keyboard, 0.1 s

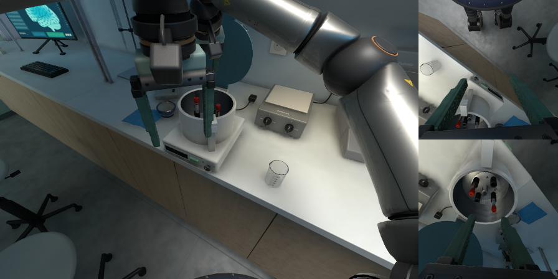R -17 222 481, -6 93 37, -99 0 -14, 48. L -48 208 223, 0 100 0, -97 0 -26, 80. Camera 514, 0 70 71, 100 0 0

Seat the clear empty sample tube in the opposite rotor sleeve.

esc
